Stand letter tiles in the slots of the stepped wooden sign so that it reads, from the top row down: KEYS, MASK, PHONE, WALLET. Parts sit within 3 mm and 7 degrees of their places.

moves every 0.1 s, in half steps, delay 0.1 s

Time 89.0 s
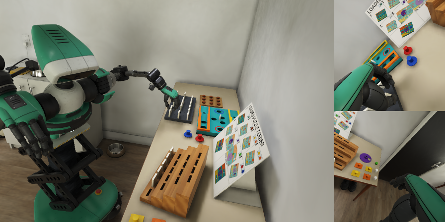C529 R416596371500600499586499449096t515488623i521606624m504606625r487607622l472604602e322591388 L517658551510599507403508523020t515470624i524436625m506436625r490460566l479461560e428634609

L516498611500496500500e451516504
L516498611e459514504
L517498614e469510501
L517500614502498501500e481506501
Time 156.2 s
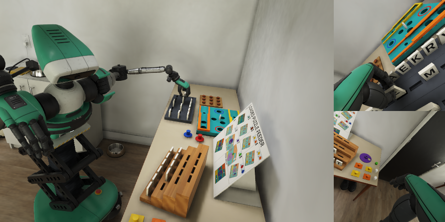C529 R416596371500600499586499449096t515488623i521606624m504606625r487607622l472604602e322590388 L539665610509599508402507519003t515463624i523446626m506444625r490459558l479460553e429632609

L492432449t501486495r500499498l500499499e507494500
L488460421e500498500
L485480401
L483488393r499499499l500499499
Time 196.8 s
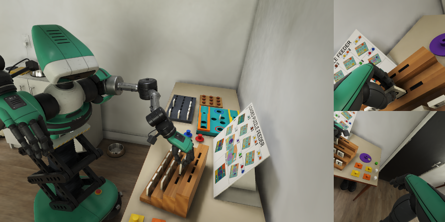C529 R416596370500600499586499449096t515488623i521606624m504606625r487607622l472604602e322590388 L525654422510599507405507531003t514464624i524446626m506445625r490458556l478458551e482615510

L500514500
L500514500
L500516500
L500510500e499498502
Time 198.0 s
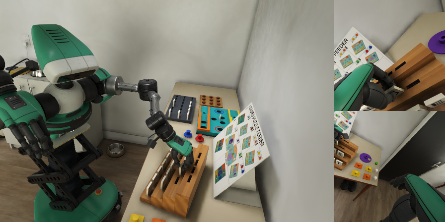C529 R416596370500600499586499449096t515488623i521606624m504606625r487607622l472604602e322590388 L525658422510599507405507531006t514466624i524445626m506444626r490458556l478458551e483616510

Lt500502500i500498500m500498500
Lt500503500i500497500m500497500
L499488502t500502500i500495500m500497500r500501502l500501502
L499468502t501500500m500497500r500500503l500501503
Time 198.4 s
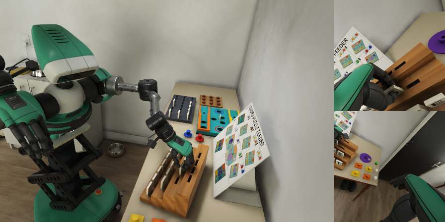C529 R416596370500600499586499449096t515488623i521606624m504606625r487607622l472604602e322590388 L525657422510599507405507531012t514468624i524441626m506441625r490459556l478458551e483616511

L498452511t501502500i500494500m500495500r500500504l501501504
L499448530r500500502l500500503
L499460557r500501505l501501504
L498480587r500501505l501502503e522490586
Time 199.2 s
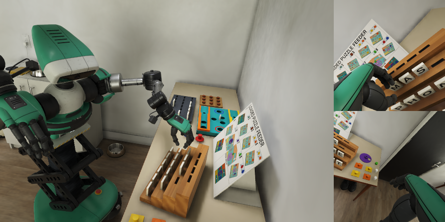C529 R416596370500600499586499449096t515488623i521606624m504606625r487607622l472604602e322590388 L524647451510599506405508531020t515470624i524436626m506436625r490460565l479461559e487613540

L498506612
L498506612502498501500e479508604
L498506612502498501500e470506603
L498504612502496501500
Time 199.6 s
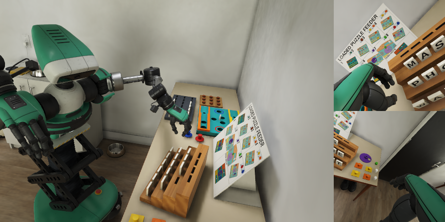C529 R416596370500600499586499449096t515488623i521606624m504606625r487607622l472604602e322590388 L524649474510599507405508529020t515470624i524436626m506436625r490460566l478461559e483615562

L498506612
L498506612501498503500
L498506612501496503500
L498506612
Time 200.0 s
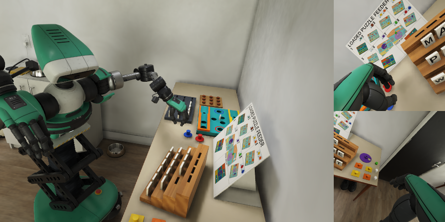C529 R416596370500600499586500449096t515488623i521606624m504606625r487607622l472604602e322590388 L524650498509599507404507527020t515470624i524436626m506436625r490460566l478461559e472619582

L499506610500496500500
L499506610
L499504610502496501500
L499504610e420518555
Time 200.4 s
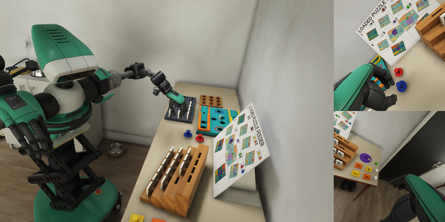C529 R416596370500600499586499449096t515488623i521606624m504606625r487607622l472604602e322590388 L523651522510599508403507524020t515470624i524436626m506436625r490460566l478461559e456623598

L499506610500496500500e417524547
L499506610
L499506610500498500500
L499506610502496501500
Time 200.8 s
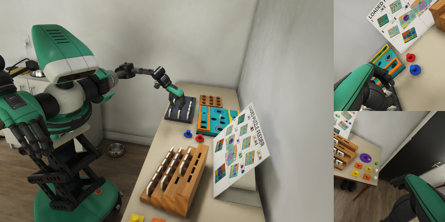C529 R416596371500600499586499449096t515488623i521606624m504606625r487607622l472604602e322590388 L523653545509599508403507522020t515470624i524436626m506436625r490460566l478461559e438627607

L500506611e430518517
L500506611500498500500e436520511
L499506610500498500500e439518509
L499506610500496500500e449514505
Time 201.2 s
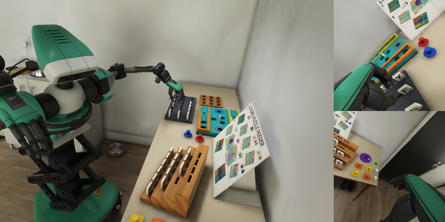C529 R416596370500600499586499449096t515488623i521606624m504606625r487607622l472604602e322590388 L523654569509599508402507521020t515470624i524436626m506436625r490460566l478461559e424631610

L498508612e457510503
L499508610e468514500
L500514604e475510499
L498530591e478510499
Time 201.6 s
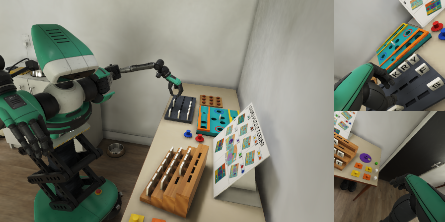C529 R416596370500600499586500449096t515488623i521606624m504606625r487607622l472604602e322590388 L522656592509599508402507519020t515470624i524436626m506436625r490460566l478461559e416634610

L500540564e482508499
L499552534e485510498
L500542512e489510498
L499522502e498504499
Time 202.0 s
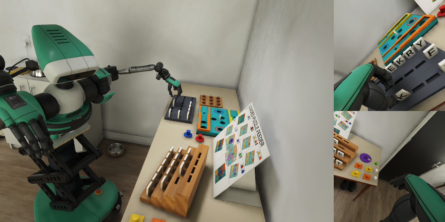C529 R416596370500600499586499449096t515488623i521606624m504606625r487607622l472604602e322590388 L522666601508599508402507519020t515470624i524436626m506436625r490460566l478461559e413636610

hold
hold
hold
L502512501500498500500
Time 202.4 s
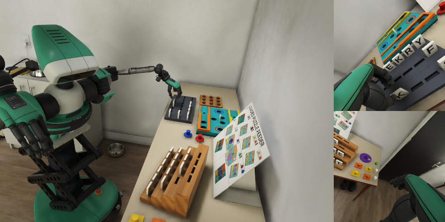C529 R416596370500600499586499449096t515488623i521606624m504606625r487607622l472604602e322590388 L522666601509599508402507519020t515470624i524436626m506436625r490460566l478461559e413636610

L502526501t500497500i500504500m500503500
L502532501501498498500t500495500i500507500m500505500
L500530500t500495500i500507500m500505500
L500520500t500495500i500507499m500506500
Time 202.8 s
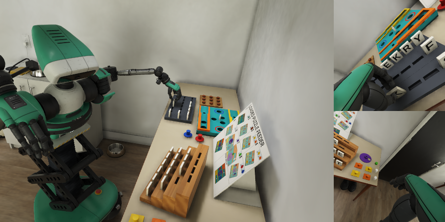C529 R416596371500600499586499449096t515488623i521606624m504606625r487607622l472604602e322590388 L522672601509599509402507518010t515466624i524442626m506440626r490460566l478461559e412636610

L500512500t500495500i500507499m500505500
Lt500495500i500506500m500506500
Lt501497499i499501499m500502499
L499502502t501491497i498503498m500503498r500500499l501500499
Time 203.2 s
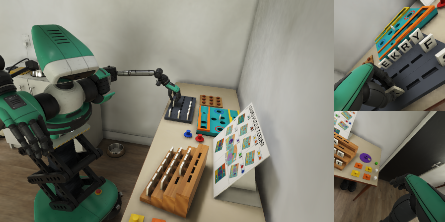C529 R416596370500600499586499449096t515488623i521606624m504606625r487607622l472604602e322590388 L522673601509599509402508518005t515465625i524446626m506444626r490460566l478461559e412636610

Lt502485495i498505497m499505497r500500497l501500497
Lt502485494i499507497m499506496
Lt502485495i499509497m499507497r500500497l501500497
Lr500500497
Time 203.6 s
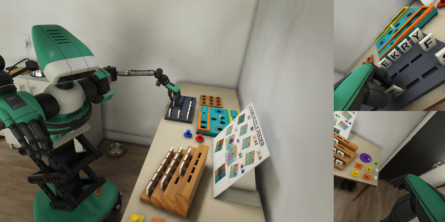C529 R416596370500600499586499449096t515488623i521606624m504606625r487607622l472604602e322590388 L522674602509599509402508518003t515463624i524445625m506444625r490460562l479461556e412636610

Ll500500498
L500496500r500500497l500500498
L500480500
L501456498r500499497l500499498e509498501
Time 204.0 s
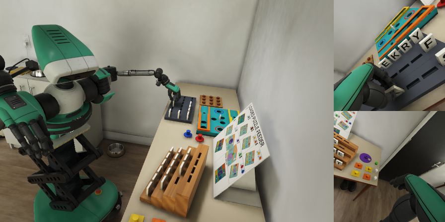C529 R416596371500600499586499449096t515488623i521606624m504606625r487607622l472604602e322591388 L522672602509599509402507518003t515463624i524446626m506444625r490460559l479461553e412636610

L502428489e518494501
L500414477e520488502
L498428448e520486502
L499454418m500507497r500499499l500499499e522488501
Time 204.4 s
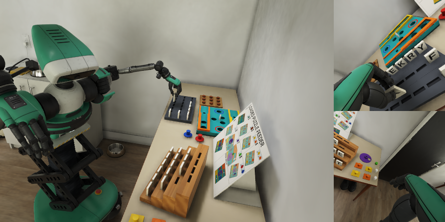C529 R416596371500600499586499449096t515488623i521606624m504606625r487607622l472604602e322590388 L522657596509599509402508518003t515463624i524446626m506444625r490459557l479460552e415634610

L500472401e530486501
L499478393499502502500e538488499
L498480392r499499499
L499486391499502502500
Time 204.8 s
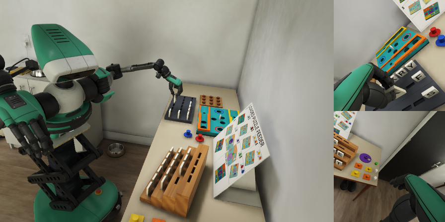C529 R416596371500600499586500449096t515488623i521606624m504606625r487607622l472604602e322591388 L522652574509599509402507519003t515463624i524446626m506444626r490458556l478459551e422631610

L500482392500504500500
L498486392
L496484391
L497484390498502499500
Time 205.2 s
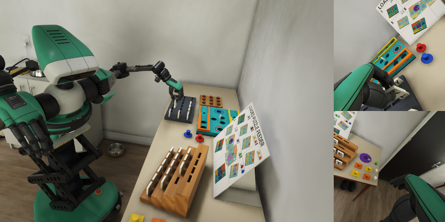C529 R416596371500600499586499449096t515488623i521606624m504606625r487607622l472604602e322591388 L522648551509599509402507520003t515463624i524446626m506444626r490458556l478459551e435627608

L499486391500504500500
L499486393499504502500
L498486392500504500500
L498486392
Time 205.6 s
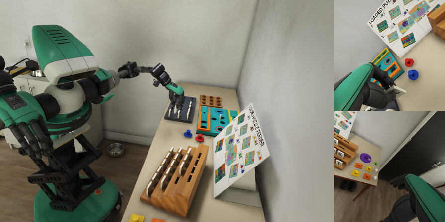C529 R416596371500600499586499449096t515488623i521606624m504606625r487607622l472604602e322591388 L522646528509599508403507523003t515463624i524446626m506444626r490458556l478459551e453623600

L499486391500504500500e585482441
L499486391e580478433
L498488392498504499500e572474428
L498490392
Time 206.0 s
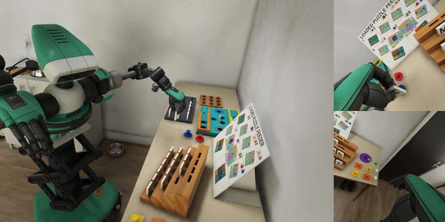C529 R416596371500600499586500449096t515488623i521606624m504606625r487607622l472604602e322590388 L521643504509599508403507525003t515463624i524446626m506444626r490458556l478459551e470619586

L499488391498504499500
L499488391
L498490392
L498490392500504500500
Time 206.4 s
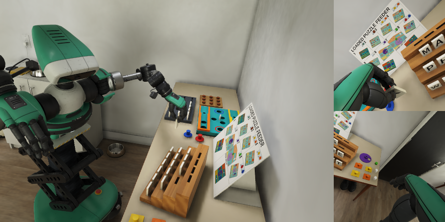C529 R416596370500600499586499449096t515488623i521606624m504606625r487607622l472604602e322590388 L521641481509599507404507527003t515463624i524446626m506444626r490458556l478459551e482615566

L499490391e529478401
L499492391499502497500
L498490392499502497500
L498494392498504499500
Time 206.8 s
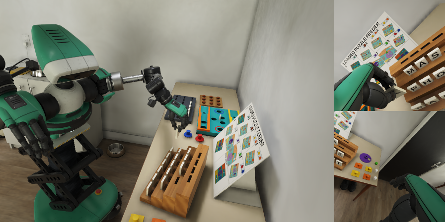C529 R416596370500600499586499449096t515488623i521606624m504606625r487607622l472604602e322590388 L521639457509599508404507529003t515463624i524446626m506444626r490458556l478459551e487611544

L500492392
L500492392e490486397
L499492391499502497500e481484394
L499490391e472488393
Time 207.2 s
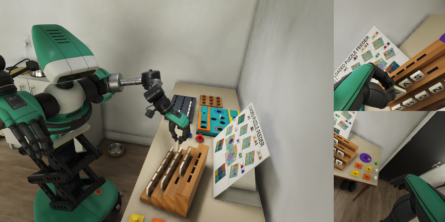C529 R416596370500600499586499449096t515488623i521606624m504606625r487607622l472604602e322590388 L521638434509599507405506530003t515463624i524446626m506444626r490458556l478459551e485608521

L498494395e464496394
L500504401e457500399
L501530422
L502556448497502498500
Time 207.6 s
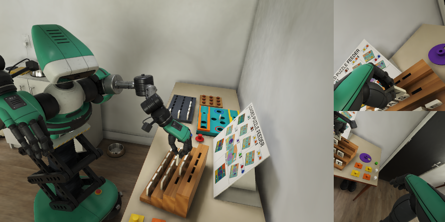C529 R416596370500600499586499449096t515488623i521606624m504606625r487607622l472604602e322590388 L520640413509599508405506531003t515463624i524446626m506444626r490458556l478459551e476609500

L502566476
L502558492
L501532498
L502510501
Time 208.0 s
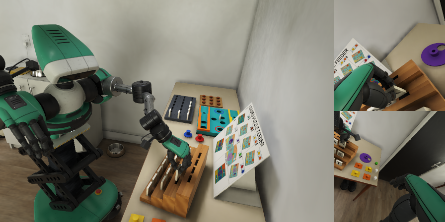C529 R416596370500600499586499449096t515488623i521606624m504606625r487607622l472604602e322590388 L520652410510599506405507531003t515463624i524446626m506444626r490458556l478459551e476614498

L501500503
L499500502
hold
L499506502503498499500
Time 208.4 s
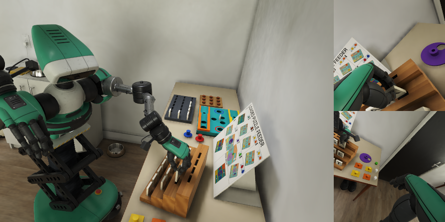C529 R416596370500600499586499449096t515488623i521606624m504606625r487607622l472604602e322590388 L520652410510599506405507531003t515463624i524446626m506444626r490458556l478459551e476615498

L499510502505498499500
L497508501503498499500
Lt503485495i497509497r500499500l500499500
hold
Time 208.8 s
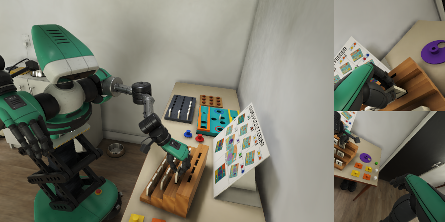C529 R416596370500600499586499449096t515488623i521606624m504606625r487607622l472604602e322590388 L520653410510599508405507530003t515463624i524446626m506444626r490458556l478458551e476615498

hold
L500504500
L500510500
L500512500
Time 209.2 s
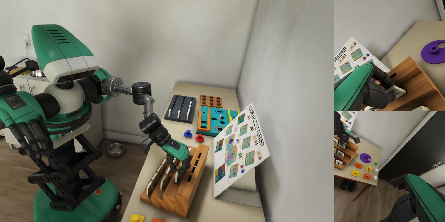C529 R416596370500600499586499449096t515488623i521606624m504606625r487607622l472604602e322590388 L520654410510599508405507530003t515463624i523446626m506445625r490457556l478458551e476616498

L500512500
L500516500
L499520502
hold
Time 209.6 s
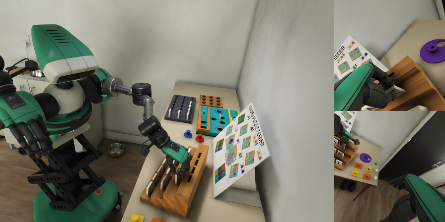C529 R416596370500600499586499449096t515488623i521606624m504606625r487607622l472604602e322590388 L520658410510599508405507530003t515463624i523446626m506445625r490457556l478458551e476617498

L502502501
hold
hold
L499502502t501489496i499507497m500504498
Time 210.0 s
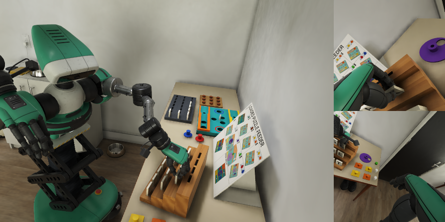C529 R416596370500600499586499449096t515488623i521606624m504606625r487607622l472604602e322590388 L520658410510599508405507530003t515463624i523446626m506445625r490457556l478458551e476617498

L497500501t500496499i500502499m500501499
Lt500501500i500499500m500499500
Lt500501500i499499500m500499500
Lt500502500i499498500m500498500
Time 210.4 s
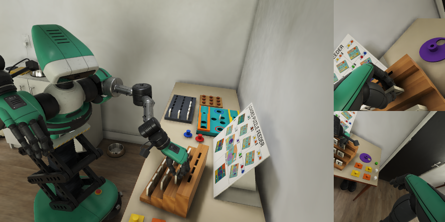C529 R416596370500600499586499449096t515488623i521606624m504606625r487607622l472604602e322590388 L520658410510599508405507530006t515465625i524445626m506443626r490457556l478458551e476617498

Lt500502500i500497500m500498500
Lt501504500i500496500m500496500
L500488500t501502500i500495500r500501502l500501502
L500468500t500498500i500499500m499500500r500503504l500501503e496478500
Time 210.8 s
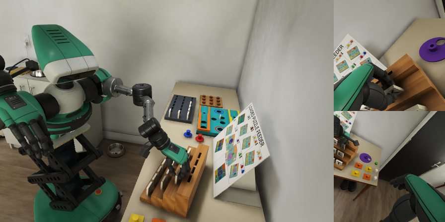C529 R416596370500600499586499449096t515488623i521606624m504606625r487607622l472604602e322590388 L520657410510599508405507530014t515469625i523440626m506440625r490457557l478458552e476617498

L502452513t500502500i500495500m500496500r500502506l501502505
L504446530r500501503l501501503
L510460559r500500502l501502504
L514482587r500500502
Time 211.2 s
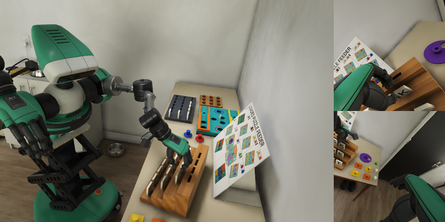C529 R416596370500600499586499449096t515488623i521606624m504606625r487607622l472604602e322590388 L521647416511599508405508530019t515470625i523436626m506436625r490460562l478460556e479612504

L518500605l501501503
L518504608r500500502l500500502e533502607
L517504610502498501500r500500502e522498605
L517504610r500500502
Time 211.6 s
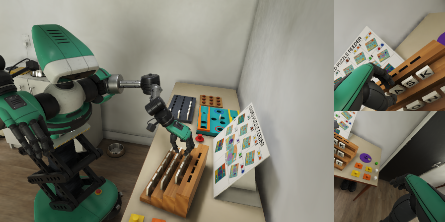C529 R416596370500600499586499449096t515488623i521606624m504606625r487607622l472604602e322590388 L525647438511599508405508530020t515470625i523435626m506436626r490460565l478461559e486612527

L517506610501498503500
L517506610501496503500
L517506610
L518506608502498501500e485508598
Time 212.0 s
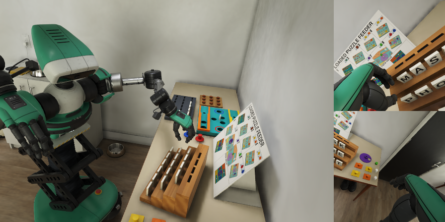C529 R416596370500600499586500449096t515488623i521606624m504606625r487607622l472604602e322590388 L528648461511599508404508528020t515470625i523435626m506436626r490460566l478461560e487615548

L518506608502498501500e478506594
L518504608501496503500e471510594
L518504608e466512587
L517506610500496500500e460514585
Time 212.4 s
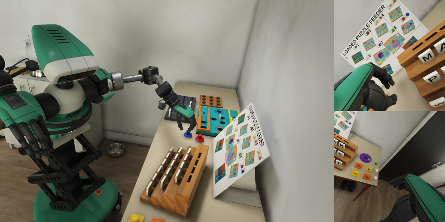C529 R416596370500600499586499449096t515488623i521606624m504606625r487607622l472604602e322590388 L532650484510599508404507526020t515470625i523435626m506436626r490460566l478461560e481617568

L517506607500496500500e455516582
L517506607e451512573
L519504606502498501500e448512569
L518504608500496500500
